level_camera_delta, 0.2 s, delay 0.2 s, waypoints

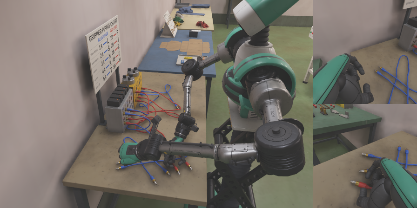R 86 802 750, 19 87 -45, -92 0 -40, 13, tips 17 27 107, 17 67 108, 6 44 74, -10 40 66, -21 39 59. L -85 638 655, 10 87 49, 98 1 -21, 13, tips 18 -27 106, 17 -67 108, 6 -43 74, -10 -40 66, -22 -39 59. Base. Camera 818, 0 53 85, 100 0 0

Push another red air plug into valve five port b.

R500521496500499500492t501505500i501494500m500499500r500500500l500500500 L500500500500500500501t500500500i500500500m500500499r500500500l500500500 B500501500
